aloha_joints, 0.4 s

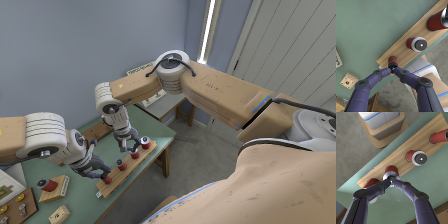R joints 97 -2 -111 75 -71 12 105, 404 -74 111, 0 -1 -100, 46 89 -1, 4, tips 0 -10 146, 0 10 147. L joints 109 -4 -127 93 -51 17 -111, 367 77 110, 0 0 -100, -45 -89 0, 4, tips 0 12 145, 0 -9 146. Torso joints 586. Base. Camera 78 -48 611, 58 -44 -68, -60 -80 0
[1.901, -0.070, -2.219, 1.620, -0.890, 0.290, -1.929, 0.03, 0.000, 0.012, 0.145, 0.000, -0.009, 0.146, 1.698, -0.035, -1.945, 1.314, -1.239, 0.209, 1.840, 0.03, 0.000, -0.010, 0.146, 0.000, 0.010, 0.147, 0.586, 0.000, 0.000, 0.000]

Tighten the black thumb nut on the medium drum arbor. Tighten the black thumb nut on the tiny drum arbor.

[1.877, -0.080, -2.232, 1.599, -0.878, 0.284, -2.305, 0.00, 0.000, 0.004, 0.143, 0.000, 0.005, 0.141, 1.677, -0.033, -1.955, 1.301, -1.224, 0.204, 2.200, 0.00, 0.000, 0.000, 0.143, 0.000, -0.005, 0.141, 0.584, 0.000, 0.000, 0.000]
